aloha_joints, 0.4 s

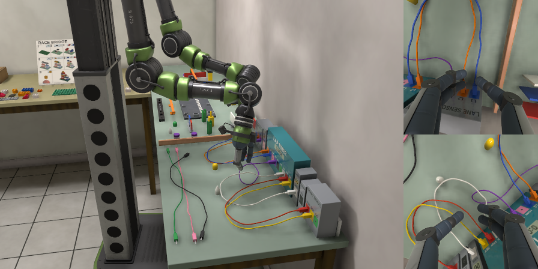R joints 9 -3 91 -27 -97 -74, 418 -298 894, 7 20 -98, 44 87 21, 25, tips 0 -21 146, 12 20 146, -12 20 147. L joints -29 10 70 -24 -97 -53, 456 38 864, 3 -18 -98, -12 98 -19, 15, tips 0 17 145, 12 -15 147, -12 -16 147. Torso joints 816. Base. Camera 306 -1333 1508, -2 90 -44, 100 2 -2
[-0.509, 0.172, 1.221, -0.412, -1.696, -0.927, 0.12, 0.000, 0.017, 0.145, 0.012, -0.015, 0.147, -0.012, -0.016, 0.147, 0.164, -0.057, 1.582, -0.463, -1.692, -1.292, 0.19, 0.000, -0.021, 0.146, 0.012, 0.020, 0.146, -0.012, 0.020, 0.147, 0.816, 0.000, 0.000, 0.000]

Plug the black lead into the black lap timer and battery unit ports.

[-0.656, 0.069, 1.354, -0.272, -1.888, -0.549, 0.13, 0.000, 0.017, 0.145, 0.012, -0.016, 0.147, -0.012, -0.016, 0.147, 0.333, -0.062, 1.562, -0.482, -1.780, -1.149, 0.20, 0.000, -0.021, 0.146, 0.012, 0.021, 0.146, -0.012, 0.020, 0.146, 0.816, 0.000, 0.000, 0.000]
